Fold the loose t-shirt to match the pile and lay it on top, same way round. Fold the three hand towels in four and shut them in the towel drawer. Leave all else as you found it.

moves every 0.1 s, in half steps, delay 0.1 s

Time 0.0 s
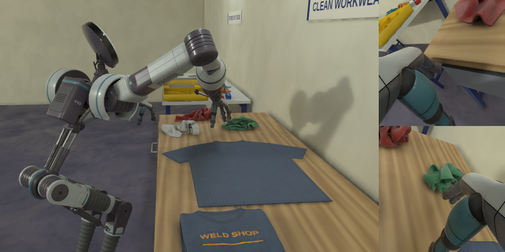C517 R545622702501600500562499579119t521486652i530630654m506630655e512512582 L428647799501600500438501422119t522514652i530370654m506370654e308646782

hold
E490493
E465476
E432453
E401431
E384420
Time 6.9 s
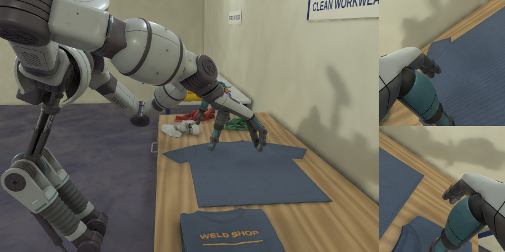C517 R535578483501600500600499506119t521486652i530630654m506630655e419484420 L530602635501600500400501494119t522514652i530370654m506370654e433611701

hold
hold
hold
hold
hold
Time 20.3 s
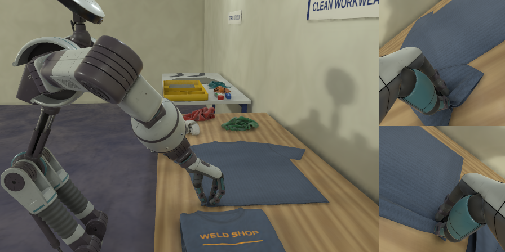C517 R519641516504600500600496506004t521542653i530566656m506568655e456515430 L484641630503600500400503494002t521457654i530436655m506434655e409581735

Rt500506500m500494500 Lt501495499i500504499m500501500
Rt500507499 Lt502484495i500510497m500504498
Rt501510497i500493497m500497498 Lt503475491i499516494m501507496
Rt502519494i499486495m501494497 Lt504471488i498518492m501509495
Rt503528489i499481492m501491495
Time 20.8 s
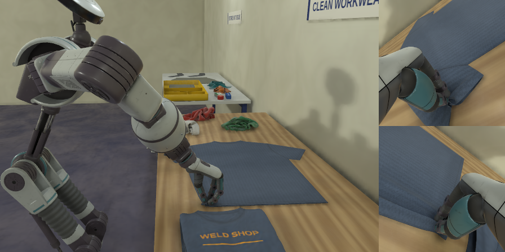C517 R518641516504600500600496506000t521546654i530562655m506562654e456515430 L484641630503600500400503494000t521451653i530442653m506437654e409581735

hold
Ri500481492 Lt503475490i496513494
hold
hold
Li497516493
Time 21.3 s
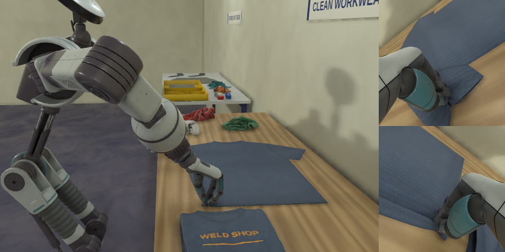C517 R518641516504600500600496506000t520549653i531557653m506560654e456515430 L484641630504600500400504494000t520450653i531441654m506438654e409581735

hold
hold
Li496513494
hold
R500502500 L502500500
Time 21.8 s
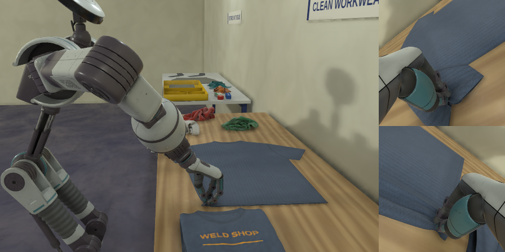C517 R518641516504600500600496506000t520548653i531557653m506560654e456515430 L484641630504600500400504494000t520450653i530442653m506438654e409581735

R500500500 L502492500i499515493
R500496498 L502482502
R500490498 L504474502
R500488500 L504470500
R500488500 L506470499
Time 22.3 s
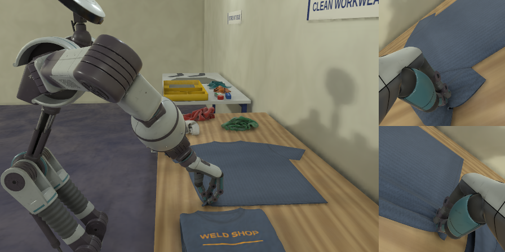C517 R518640516504600500600496506000t519549653i531557653m506560654e455515430 L485637630504600500400504494000t519451653i532445652m506437654e409580736

R500488500 L510470501i496511495
R502486500 L512470501
R502486500 L512472501e516488501
R502486500 L514472501i495508496e516488501
R504488500 L514472501e516490499
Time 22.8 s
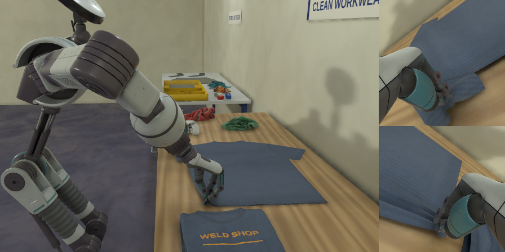C517 R519636515504600500600496506000t519549653i531557653m506560654e454513429 L487629631504600500400504494000t519450653i534446652m506437654e412578736

R504488502 L514474501e514492499
R504492502 L512480501i495510495e510494499
R502492500 L510484501e508496497
Le506498497
hold
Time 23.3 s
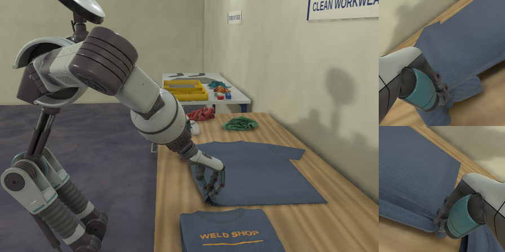C517 R520633516504600500600496506000t519549653i531557653m506560654e454511429 L490623631504600500400504494000t519450653i533446652m506437654e415576736

hold
R502500500
L500500500
hold
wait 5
R502498500500500502500 L508496501500500502500
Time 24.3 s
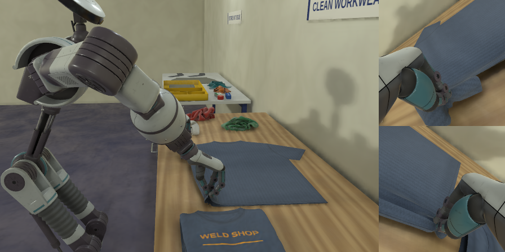C517 R520633516503600500600497506000t519549653i531557653m506560654e453511429 L490623631504600500400504494000t519450653i533446652m506437654e416576736

R506496501 L516490501
R510496501500500504500e509482509 L524484502500500504500
R510496501499500506500 L528482502501500506500
R512494501499500506500 L536476503499500506500
R514496501499500508500 L540476503499500506500
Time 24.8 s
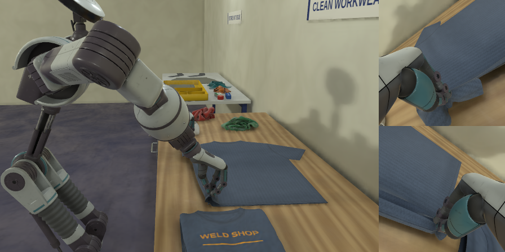C517 R521632516500600500600500506000t519549653i531557653m506560654e455508431 L495620631500600500400500494000t519450653i533446652m506437654e419575735

R518494500499500508500 L547474504501498506500
R520492500499500508500 L552476503501500506500
R518494500501500510500 L556480503499500508500
R520496500501500510500 L557482505499500508500e541492484
R520496500499500508500 L558484503499500508500e541492482
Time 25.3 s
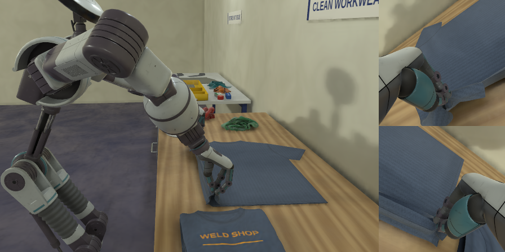C517 R525631516492600500600508506000t519549653i531557653m506560654e459502436 L508614632493600499400493494000t519450653i533446652m506437654e427575731

R520498500499500508500 L559490505499500508500
R520496502499500508500 L561492505499500508500
R520502502499500510500 L559498505501500508500
R522502502499500510500 L558500503501500506500
R522502500499500508500 L558504503499500506500
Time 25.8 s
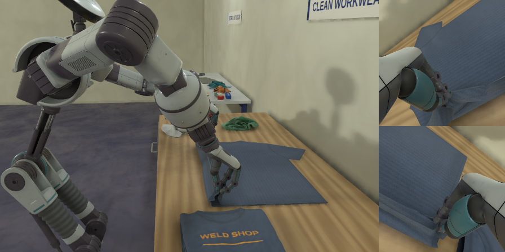C517 R530631516484599499599516506000t519549653i531557653m506560654e465496443 L523612633486599499401486494000t519450653i533446652m506437654e438574726

R520502500499500508500 L558510503499500508500
R518502500501500508500e516496517 L559512505501500508500e536500477
R520504500501500508500e511508509 L557518505501500506500e534500477
R518508500499500506500e511512507 L554524503499500506500e530504475
R520508502499500506500e513510509 L552526503499500506500
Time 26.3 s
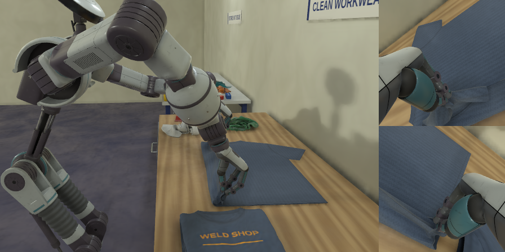C517 R535632517477597499597523506000t519549653i531557653m506560654e470493449 L538616634478598499403478494000t519450653i533446652m506437654e447575719

R520508500499500506500e513512509 L551530504501500506500
R518510500501500508500e510520503 L547536504501498506500
R516510503501500506500e510522503 L546536502501500506500
R516510501501500506500e510522503 L545538504501500506500
R514512501e508520501 L540542503498500504500
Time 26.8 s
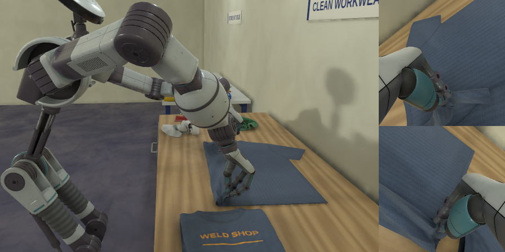C517 R540634517471596498596529506000t519549653i531557653m506560654e473497451 L550624634471596499404471494000t519450653i533446652m506437654e454577712

R516510501500500504500e508522501 L536540503498500504500
R510514501e508528499 L528542502500500504500
R512508501500500504500e506516501 L526534502500500502500
R508508499500500504500e506510503 L520530500500500502500
R506508499 L514526503500500502500
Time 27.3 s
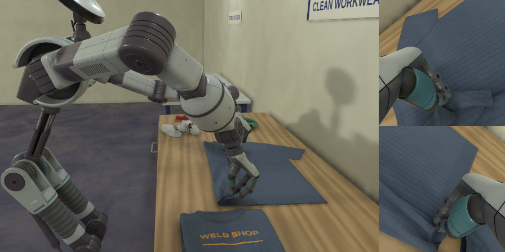C517 R543637517467594499594533506000t519549653i531557653m506560654e475502451 L558634635467594498406467494000t519450653i533446652m506437654e459579705

R508504499 L514516501
L506512499500500500500
L502504500
hold
R498500500498500502500
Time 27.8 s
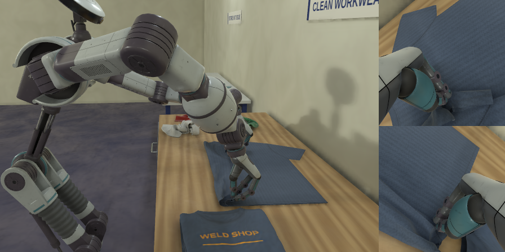C517 R544638517467594499594533506000t519549653i531557653m506560654e476504452 L561637635466594498406466494000t519450653i533446652m506437655e461581703

hold
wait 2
L500500500
hold
R502500500
R510500501
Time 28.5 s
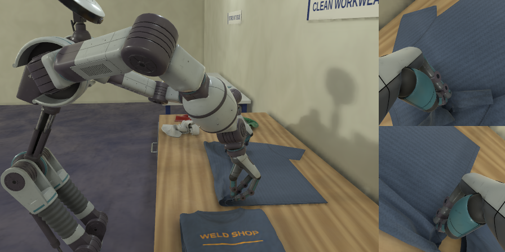C517 R544638517466594498594534506000t519549653i531557653m506560654e476503452 L560637635466594498406466494000t519450653i533446652m506437655e460581703

R518500502
R526500502
R530500501
R528500502
R524500502
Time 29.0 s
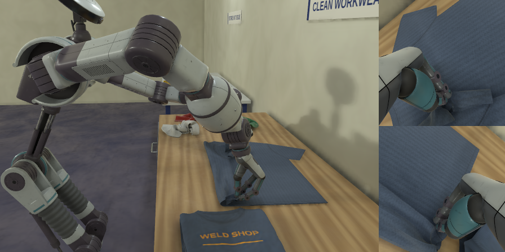C517 R548638517465594498594535506000t519549653i531557653m506560654e478504455 L561637635466594498406466494000t519450653i533446652m506437655e460581703

R514500501
hold
hold
hold
hold
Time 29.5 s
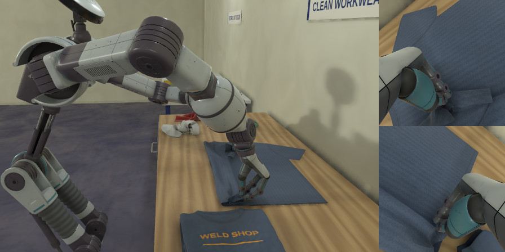C517 R552637518466594498594534506000t519549653i531557653m506560654e480505456 L561637635466594498406466494000t519450653i533446652m506437655e460581703

Ri497486493 Lt505476490
Rt504519493i498491496m500497498 Lt504481492i496505497m501505496
Rt503504498i499504500m500508500 Lt503497498i497493501m500495499
Rt502489501i500522504m500516501 Lt502513501i497479502m500485500
Rt502486501i500523502m500513500 Lt502517502i499481502m500487500
Rt502488501i499513499m500513501 Lt502516501i500487501m500488500
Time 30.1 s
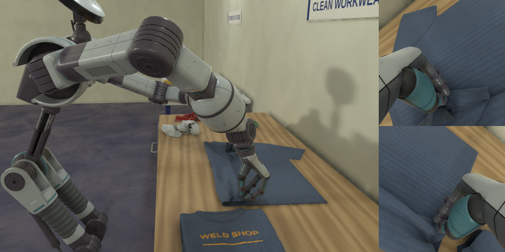C517 R552638518466594498594534506000t520547652i531562655m506568654e480505456 L561637635466594498406466494000t519450652i531436654m506430654e460581703

Ri499508499 Lt501507500i499492500m500495500
hold
hold
Lt500499500i500499500
Lt500499500
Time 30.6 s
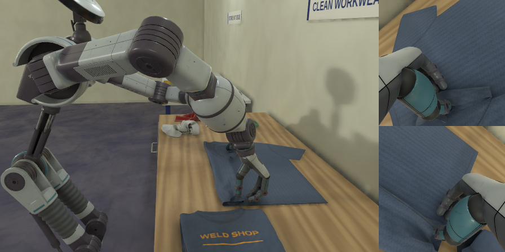C517 R552638518466594498594534506024t522535653i530580655m506580655e480505456 L561637635466594498406466494026t522466653i530420655m506419654e460581703

hold
hold
hold
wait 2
R504488500502500496500 L504488500500500498500
R510474501501500492500 L510474501501500494500
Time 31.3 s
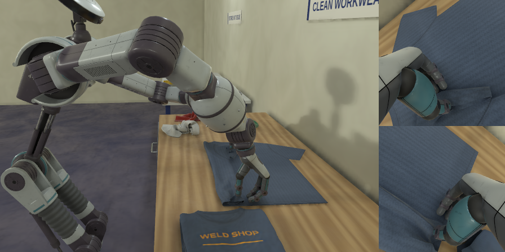C517 R552637518466594498594534506024t522535653i530580655m506580655e480505456 L561637635466594498406466494025t522465653i530420655m506419654e460581703

R516458501501500490500 L516460501501500490500
R518452502501500488500 L518456500501500488500
R520450502501500484500 L518452502501500484500
R522450502500500482500 L518452502500500482500
R522452502500500482500 L520452502500500480500
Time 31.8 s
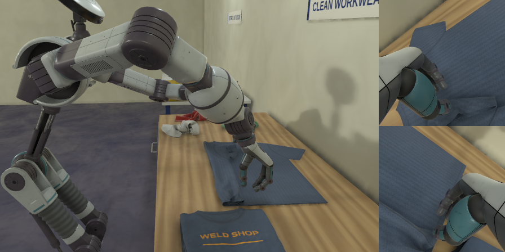C517 R557626518477597499597523506025t522535653i530580655m506581655e476500453 L565626635477597499403477494025t522465653i530420655m506419654e461578704

R524454502502500482500 L520454500500500482500
R520462500503500484500 L516460501503500484500
R518468500501500486500 L514468501501500486500
R510482501 L508482499e501490508
hold
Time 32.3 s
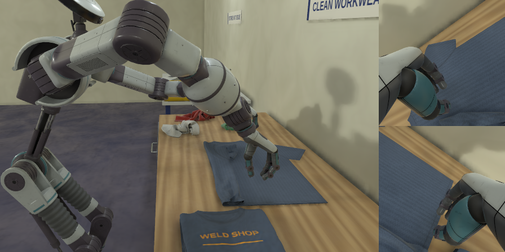C517 R562616518491600500599509506025t522535653i530580655m506581655e472496450 L570616636491600499401491494025t522465653i530420655m506419654e460576707

hold
hold
L500500500 B501500500
B509500500
B524500500
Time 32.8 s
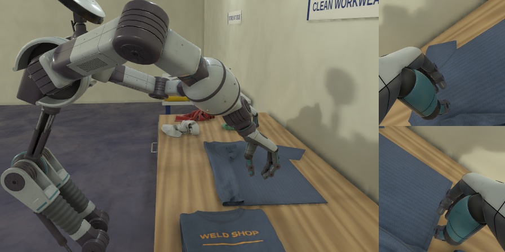C517 R563616518491600500599509506025t522535653i530580655m506581655e472496450 L570616636491600499401491494025t522465653i530420655m506419654e460575707

B540501500
R512510501 B550501501
B552501501
B544500501
B529500500
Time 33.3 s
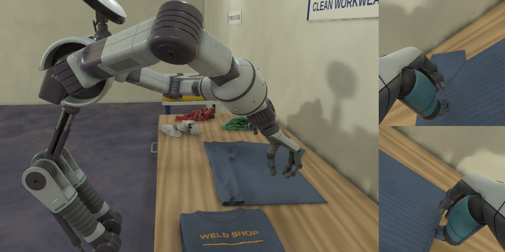C517 R586617521491600500599509506025t522535653i530580655m506581655e491496451 L593617638491600499401491494025t522465653i530420655m506419654e479575709

hold
hold
hold
hold
hold
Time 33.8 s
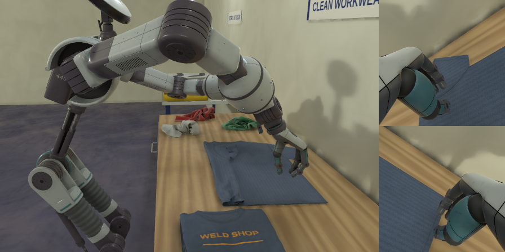C517 R588615520492600500599508506025t522535653i530580655m506581655e498496452 L596615638492600499401492494025t522465653i530420655m506419654e486575709

hold
hold
hold
hold
hold
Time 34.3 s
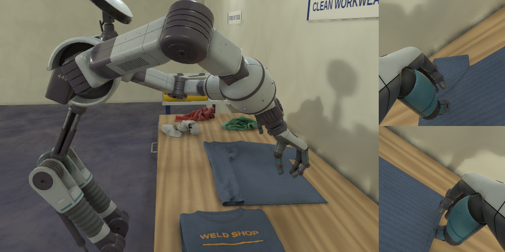C517 R589616521491600500599509506025t522535653i530580655m506581655e498496452 L597616638491600499401491494025t522465653i530420655m506419654e486575709

R512506501500500498500t500502500i500498500m500499500 L516504499500506498500i500501500
R524510500500500496500t500504500i500496500m500496500 L534508499500512496500t500497500i500504500m500503500
R536516499501500494500t500507499i500495499m500497499 L552512498499520494500t500496500i500504500m500504500
R546518498501500492500t500501500i500498500m500499500 L562514497499524492500t499500500i500501500m500499500
R550520498501500492500t500503499i500497499m500499499 L566516496499526490500t500494499i500504499m500501500
